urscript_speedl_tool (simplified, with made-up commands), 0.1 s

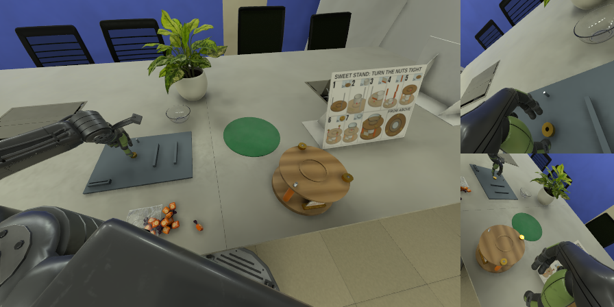R 437 165 191, 1 100 -3, -63 3 77, 36, tips 15 21 125, 23 72 125, 6 73 125, -10 40 66, -22 39 60. L -398 453 398, -1 100 -1, 52 0 -85, 41, tips 15 -19 124, 24 -75 125, 6 -75 125, -10 -40 66, -21 -39 59. Base. Head 20 50. Camera 510, 0 77 64, 100 0 0

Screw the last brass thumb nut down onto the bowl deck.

right: speedl(in_tool([0.000, 0.000, 0.000, 0.00, 0.00, 0.00]), a=5)
right: rq_move(159)
right: set_thumb([0.000, 0.000, 0.000])
right: set_index([0.000, 0.000, 0.000])
right: set_middle([0.000, 0.000, 0.000])
right: set_ring([0.000, 0.000, 0.000])
right: set_little([0.000, 0.000, 0.000])
left: speedl(in_tool([0.009, -0.004, 0.074, 0.00, 0.00, 0.00]), a=5)
left: rq_move(168)
left: set_thumb([0.001, -0.068, -0.011])
left: set_index([0.000, 0.017, -0.012])
left: set_middle([0.000, 0.015, -0.012])
left: set_ring([0.000, -0.010, -0.011])
left: set_little([-0.002, -0.001, -0.010])
set_base([0.000, 0.000, 0.00])
set_head([0.00, 0.00])
